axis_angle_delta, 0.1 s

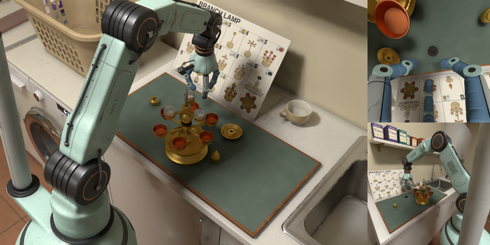R 521 67 133, -1 1 -100, 64 77 0, 47, tips 0 -32 147, 27 16 146, -28 16 146. Base. Camera -315 -627 1014, 53 49 -69, 68 -73 0

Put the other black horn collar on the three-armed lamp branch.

position: -0.1 1.1 -4.2; rotation: 0.00 0.00 -1.00 4.0; gripper: 4.7; thumb: 0.0 0.0 -0.1; index: 0.1 0.0 0.0; middle: 0.0 0.0 0.0
base: 0.0 0.0 0.0
